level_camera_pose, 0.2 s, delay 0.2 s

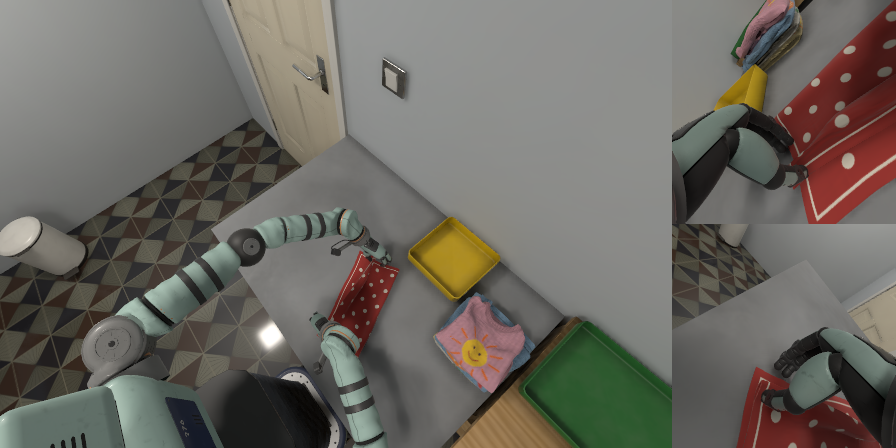R -146 969 171, -1 100 0, -60 0 80, 26, tips 12 18 104, 18 57 105, 3 57 105. L 27 968 378, 5 100 -2, -91 6 42, 28, tips 14 -18 104, 18 -58 106, 3 -58 105. Base. Camera 983, -10 88 47, 99 11 0
R464742293499600500440500580026t500500500i500500500m500500500 L507742344505600498409506542028t500500500i500500500m500500500 B500500500

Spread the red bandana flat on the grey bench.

R463743293499600500440500580037t501494500i500505500m500504500 L506742346505600498409506542040t498507500i500495500m500495500
